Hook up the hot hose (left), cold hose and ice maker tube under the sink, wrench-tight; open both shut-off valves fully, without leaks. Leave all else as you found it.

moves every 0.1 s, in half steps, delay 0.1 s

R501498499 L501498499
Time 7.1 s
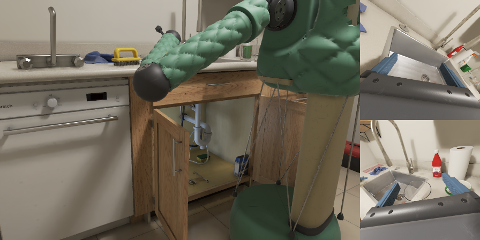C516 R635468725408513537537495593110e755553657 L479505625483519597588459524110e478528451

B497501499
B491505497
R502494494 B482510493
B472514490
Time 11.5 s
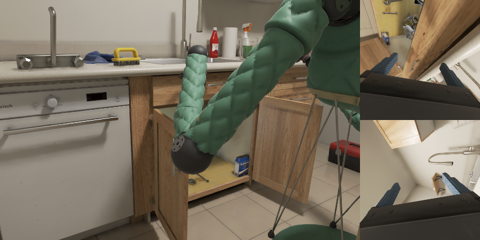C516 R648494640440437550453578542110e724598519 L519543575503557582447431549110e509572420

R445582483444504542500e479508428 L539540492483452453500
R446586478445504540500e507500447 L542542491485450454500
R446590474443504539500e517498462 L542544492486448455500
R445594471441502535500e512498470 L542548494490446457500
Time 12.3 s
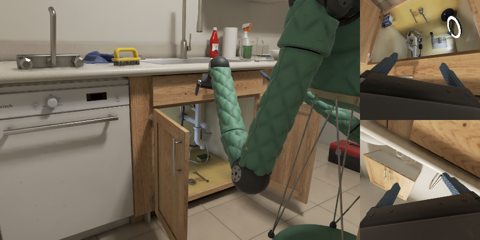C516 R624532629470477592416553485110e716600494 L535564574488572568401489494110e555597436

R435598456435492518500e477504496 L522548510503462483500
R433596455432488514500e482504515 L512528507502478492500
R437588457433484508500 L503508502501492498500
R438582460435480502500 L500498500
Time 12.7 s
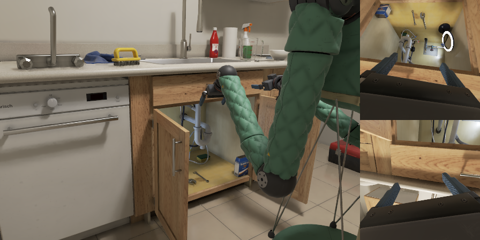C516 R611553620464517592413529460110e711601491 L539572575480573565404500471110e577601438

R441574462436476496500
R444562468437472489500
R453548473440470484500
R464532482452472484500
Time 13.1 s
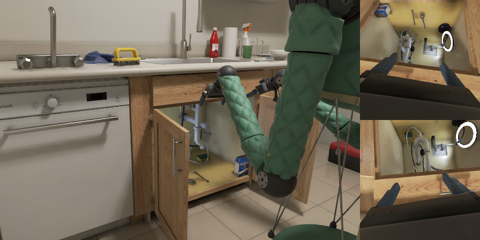C516 R598568612452556567423509437110e708601503 L539572576480573565404500470110e577601438

R476516489464478486500
R489506496480488491500
hold
R503496499
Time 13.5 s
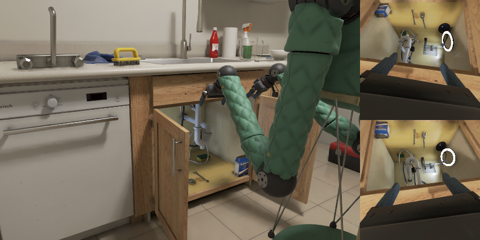C516 R594572610450573547432500427110e702601516 L539572576480573565404500471110e577601438

hold
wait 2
L501496498
R503496499
hold
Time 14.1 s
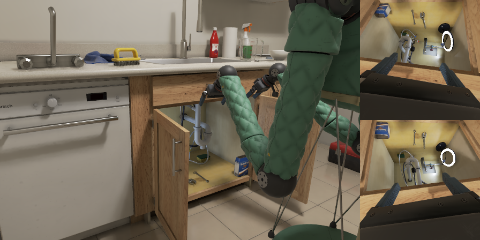C516 R594572610450573547432500427110e702601517 L539572575480573565404500471110e577601438

R501496498
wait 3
R501504498e501506507 L501504498e497508505
R501514498e501516507 L501514498e497516505
R500526500e499528506 L500524500e497528505
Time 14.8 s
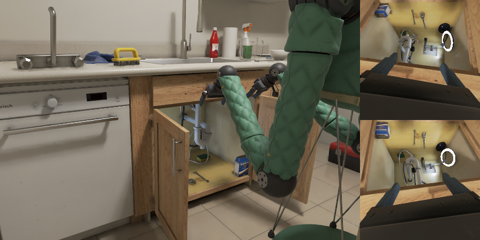C516 R594572610450573547432500427110e702601517 L539572575480573565404500471110e577602438

R500530500e495534504 L500530500e497534505
R501540498e497542501 L501540498e498542503
R501546498e500544500 L501546498e500544500
R501550498e503544499 L501550498e501544498
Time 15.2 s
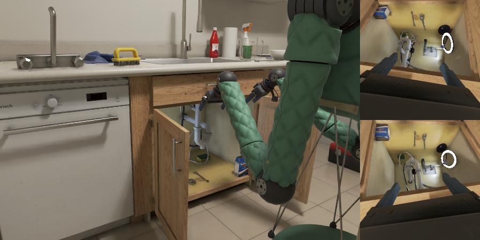C516 R594580610450573547432500427110e702608517 L539580575480573565404500471110e577609438

R501548498e500542500 L501548498e500542500
R501544498e497544501 L501544498e498542503
R501544498e499544502 L501544498e498544503
R500542500e498544503 L501544498e498544503
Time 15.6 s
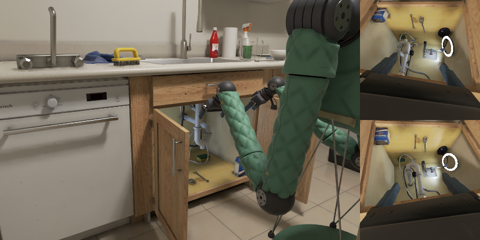C516 R594590610450573547432500427110e703617516 L539590575480573565404500471110e577618437

R500538500e497544505 L501540498e499544506
R501540498e495544504 L501540498e499544506
R501542498e499544502 L500540500e498544503
R501542498e497544501 L500540500e498544503
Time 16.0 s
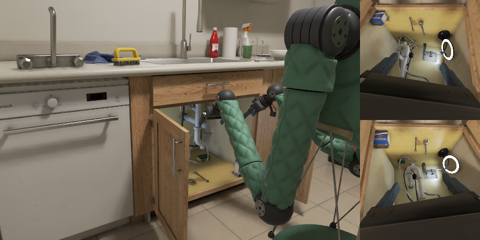C516 R594599610450573547432500427110e703627517 L539600575480573565404500471110e577627437

R501540498e496544502 L501542498e498544503
R501542498e498544503 L501544498e499544502
R500542500e498544503 L501540498e498544503
R500542500e498544503 L501540498e500544504
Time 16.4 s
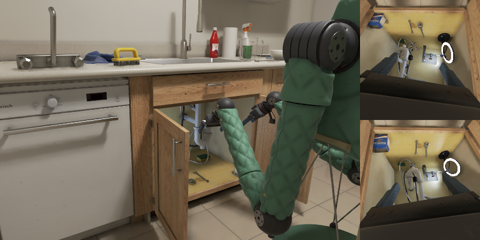C516 R594609610450573547432500427110e703636517 L539609575480573565404500471110e577636437

R501542498e497544501 L501542498e500544504
R501544498e499544502 L500546500e499544502
R501538498e498542503 L500538500e497542505
R500538500e498542503 L501538498e497542505
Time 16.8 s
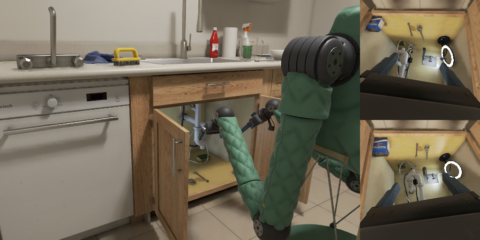C516 R594618610450573547432500427110e703646517 L539618575480573565404500471110e577646437

R500540500e497544501 L501540498e498544503
R501544498e497544501 L501544498e499544502
R501542498e499544502 L500542500e500544504
R501538498e498542503 L500538500e500542504
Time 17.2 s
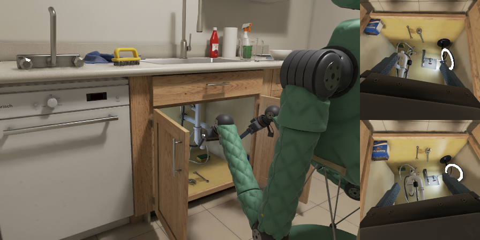C516 R594627610450573547432500427110e703655517 L539628575480573565404500471110e577655437

R500538500e498542503 L501538498e498542503
R500540500e498542503 L501540498e499542502
R500540500e496544502 L501540498e498544503
R501532498e494544506 L500532500e497544510
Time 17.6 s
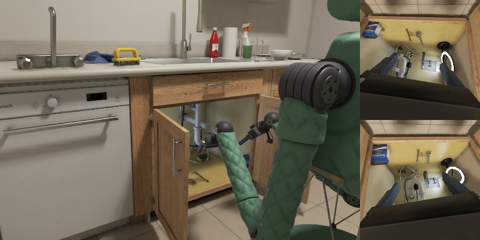C516 R594636610450573547432500427110e703663517 L539636575480573565404500471110e577664437

R501522498e493536508 L500522500e496536511
R501512498e495522504 L500512500e498522508
R500504500 L500502500500500500500
L501500498
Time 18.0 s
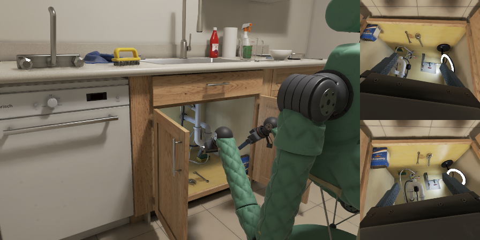C516 R594642610450573547432500427110e702671518 L539642575480573565404500471110e577671439

hold
hold
L500498500
E500498
E501482
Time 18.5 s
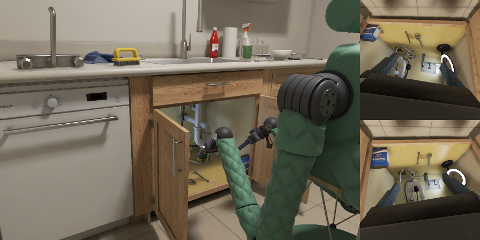C516 R594642610450573547432500427110e702671518 L539642575480573565404500471110e577671439

E503455
E505432
E506426
E505444
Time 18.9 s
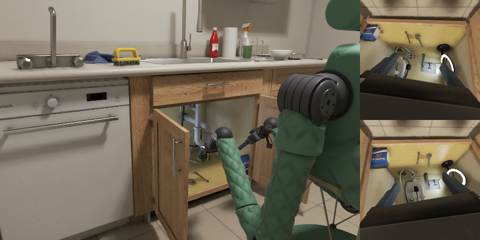C516 R594642610450573547432500427110e702671518 L539642575480573565404500471110e577671439

hold
hold
hold
hold
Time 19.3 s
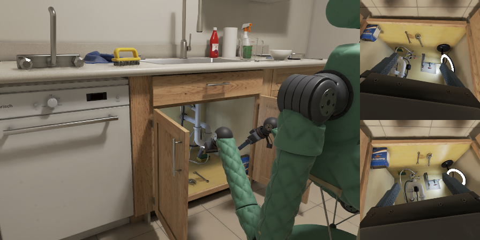C516 R594642610450573547432500427110e702671518 L539642575480573565404500471110e577671439

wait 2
R499518506502496504500 L489496522499492495500
R493542515508492507474 L476496544496482488500
R491564523511490509500 L465496570493470481500
R488572528514488511460 L458498589493462477493
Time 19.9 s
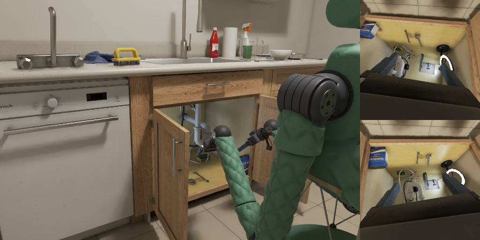C516 R593646611448571547433500425110e705671516 L537642580479575563406503465110e578671446

R488576528516490512464 L459500599496456472500
R486578527518492513460 L461502603500450469483e538470642
R487576525519494514500 L468508600504444467500e516468617
R486576527521494512483 L473510598508440467490e491468595
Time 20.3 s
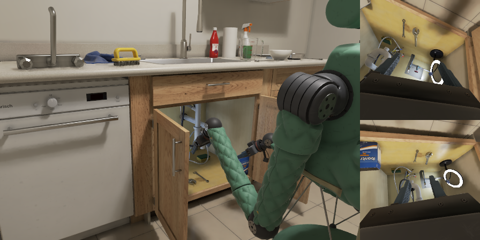C516 R590662617439561550439503421037e715670513 L528643599477581554423519439093e584667474

R484580526523496512500 L478516594514440466500e479472574
R482586526526498511500 L485518591518442466491e482474561
R482590526526502511500 L490522585521442466500e484478549
R483586527526502511500 L496522580523444465490e490480540
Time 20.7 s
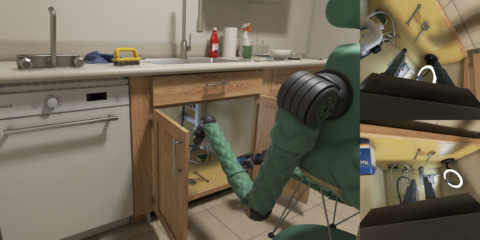C516 R587680623433547557441511420020e719670511 L523647620475583550462539416074e581661491

R484576523523502509500 L499526574527444463500e491486530
R487554518517504506500 L502528569531446465490e496490521
R492528509 L505532566533448464500e496494514
L508534561534450462490e499494509
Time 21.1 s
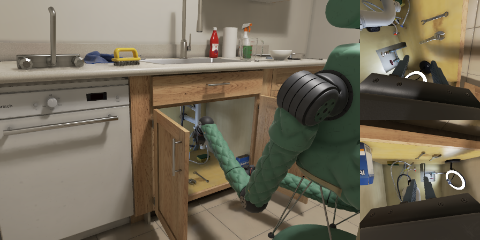C516 R584696628431534564438519424020e714671507 L523652636475580555509558419054e580657499

L511536556534452462500e499498502
L513538552537452462489e503500499
L513544548540454461500e496506491
L516546543541458459497e495508485
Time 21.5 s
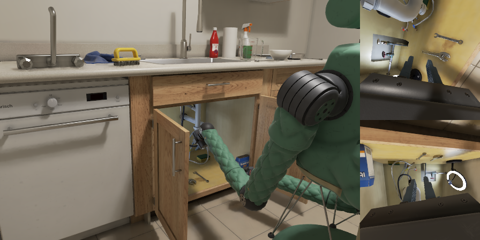C516 R584697628431533565438519424020e713671507 L525660649474572564551567446033e580657500

L518552536543462456500e498510480
L517554529542468453500e508510479
L516566517543474449500e511512474
L516570505539484444500e500514469
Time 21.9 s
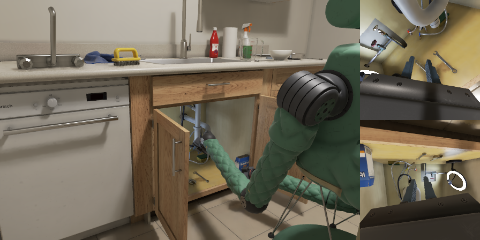C516 R584697628431533565438519424020e713671507 L528671657475560576580557482030e581658497

L512574484527498444500
L506572471517510445500
L498572452502524447500
L490572435486538450500
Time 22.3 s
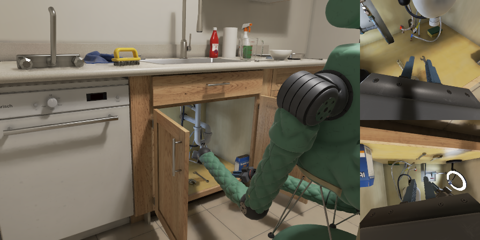C516 R583697628431533565438519424020e713671507 L531686656493550586597524494030e577661490

L485554432479540462500
L488536443479536473500
R501498498502500501500 L492518463484524483500
L494504482
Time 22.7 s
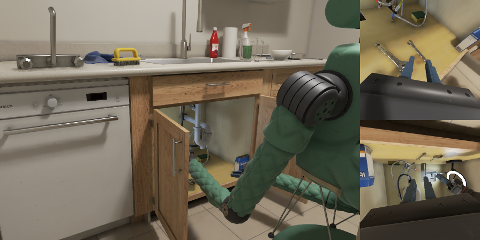C516 R584697628431533565438520424020e713671507 L529698644528557577595494470030e557659484

R500498500
L499498497500502500500
hold
hold
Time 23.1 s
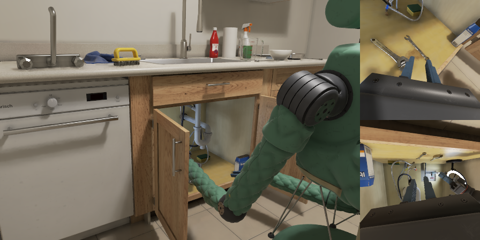C516 R583697628431532565438520424020e713671507 L528699642533558574593490466030e554659484

hold
B502500500
B507500500
B513500500
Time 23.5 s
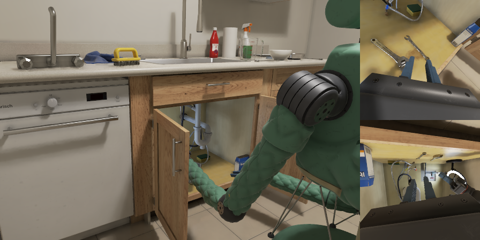C516 R583697629431532565438520424020e712671507 L528699642534558574593490466030e554659484

B520500500
B527500500
B532501500
B537501500
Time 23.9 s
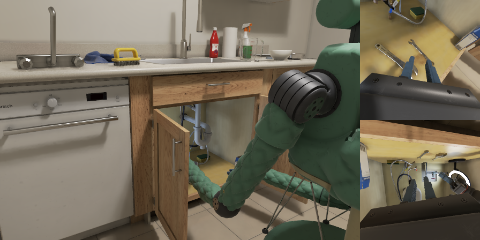C516 R578697637431532565438520424020e708671514 L523699650534558574593490466030e550658491

B542500500
B546500501
B550501501
B552501500
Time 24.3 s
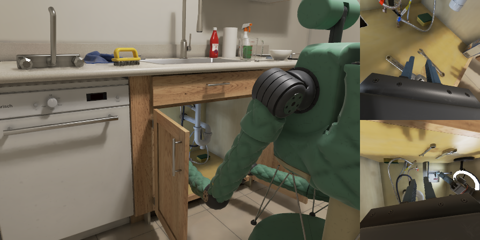C516 R568697651431532565438520424020e699671528 L513699665533558574593490466030e541659505

B554500500
B556500501
B555501501
B553501500
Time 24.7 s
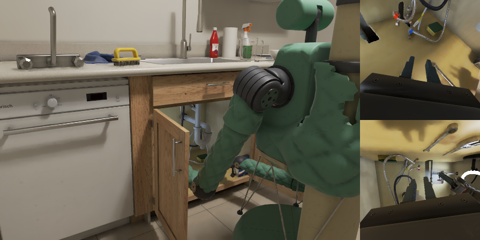C516 R556697671431532565438520424020e687671547 L501699684533558574593490466030e529659524

B553500500
B549500500
B546500500
B542501500
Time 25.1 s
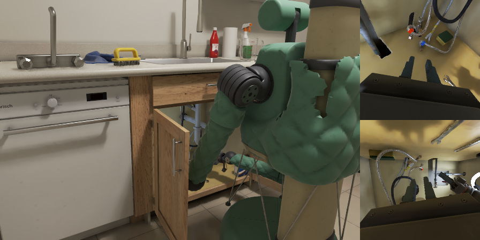C516 R545697688431532565438520424020e676671565 L490699702533558574593490466030e517659542

B537501501
B531500501
B526500500
B519500500
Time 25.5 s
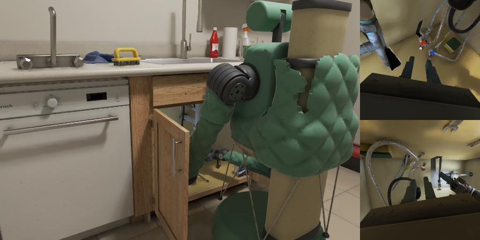C516 R537697701431532565438520424020e667671578 L481699714533558574593490466030e509659555

B513500500
hold
hold
hold
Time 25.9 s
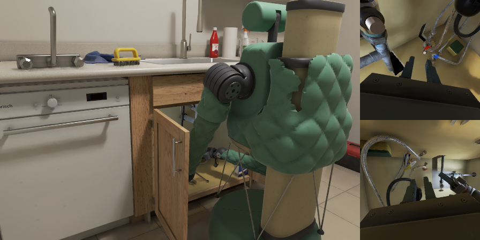C516 R534697704431532565438520424020e664671583 L479699718533558574593490466030e506659560

hold
hold
R500496500 L500496500
Re499508502 Le498506503
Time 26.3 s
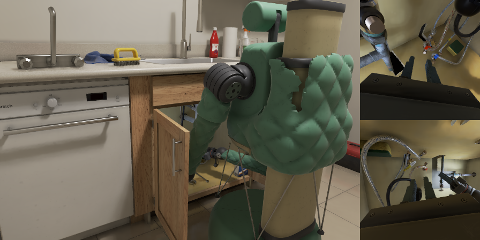C516 R534697704431532565438520424020e664671583 L479699718533558574593490466030e506659560

Re501518503 Le497518501
Re501528503 Le497528501
Re501532503 Le496530502
Re501530503 Le496528502
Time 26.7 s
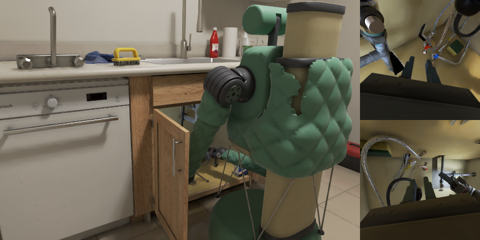C516 R535697704431532565438520424020e664674583 L479699718533558574593490466030e505662559

R500496500e500526504 Le496524502
R500498500e500516504 L501498498
hold
hold
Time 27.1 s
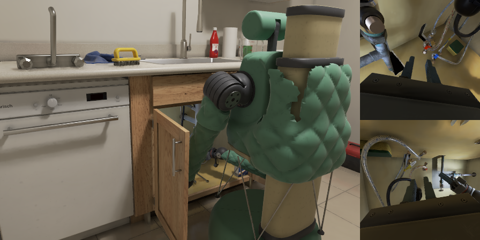C516 R535697704431532565438520424020e665679584 L479699717533558574593490466030e505667559

L500496500
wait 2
L524520522506494513497
L547544543513488524496
L562554552515486530500
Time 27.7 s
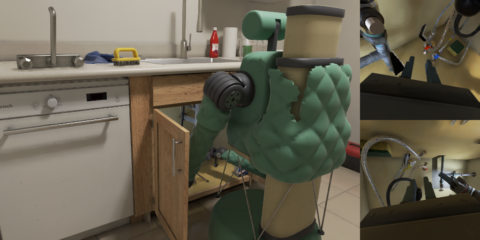C516 R535697704431532565438520424020e665679584 L480700719530558575594493467030e506667559

L553546547514484527500
L536528529510490518500
L518514513504494509500
L502500504
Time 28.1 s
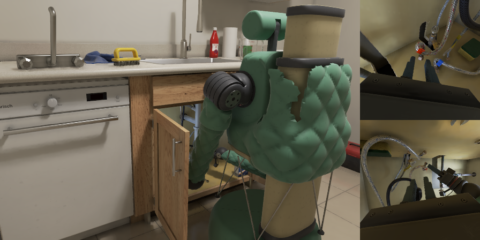C516 R534697704431532565438520424020e665679584 L491710728514555582596512476026e519669563

hold
L500496500502500501500
hold
hold
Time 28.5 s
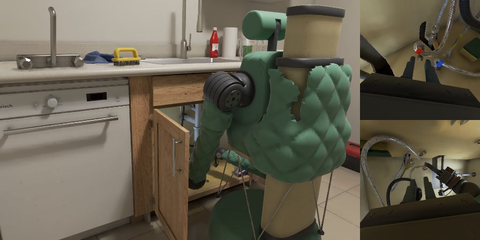C516 R535697704431532565438520424020e665679584 L491711729512555583596514477026e520669563

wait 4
L500496500
hold
hold
L502506515487496499500
L505516531477494500500e506476560
L507516535481494500500e501474559
